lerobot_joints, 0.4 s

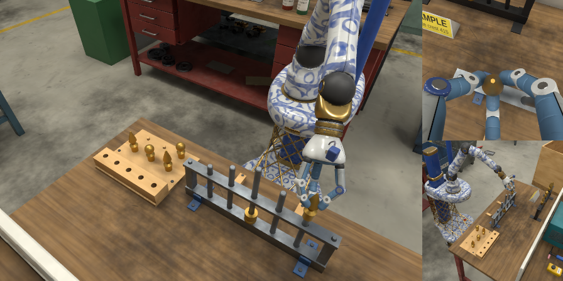R joints -24 23 -4 103 -7 13 130, 638 207 223, 64 19 -75, -10 -94 -32, 21, tips 0 -17 146, 15 9 146, -17 10 146. Torso joints 485. Base. Camera 1081 214 777, -61 -38 -69, -53 85 0
{"j1.pos": -23.9, "j2.pos": 22.7, "j3.pos": -3.8, "j4.pos": 102.9, "j5.pos": -7.0, "j6.pos": 13.1, "j7.pos": 130.1, "grip.pos": 14, "thumb_x.pos": 0.0, "thumb_y.pos": -17.2, "thumb_z.pos": 145.9, "index_x.pos": 15.1, "index_y.pos": 8.7, "index_z.pos": 146.5, "middle_x.pos": -17.4, "middle_y.pos": 10.4, "middle_z.pos": 146.0, "t1.pos": 484.9, "forward.pos": 0.0, "left.pos": 0.0, "turn_left.pos": 0.0}

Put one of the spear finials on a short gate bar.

{"j1.pos": -24.4, "j2.pos": 23.3, "j3.pos": -4.2, "j4.pos": 103.6, "j5.pos": -7.1, "j6.pos": 11.7, "j7.pos": 130.4, "grip.pos": 4, "thumb_x.pos": 0.0, "thumb_y.pos": -1.4, "thumb_z.pos": 138.0, "index_x.pos": -7.2, "index_y.pos": -5.1, "index_z.pos": 132.5, "middle_x.pos": 5.0, "middle_y.pos": -1.8, "middle_z.pos": 132.3, "t1.pos": 485.0, "forward.pos": 0.0, "left.pos": -0.1, "turn_left.pos": 0.0}
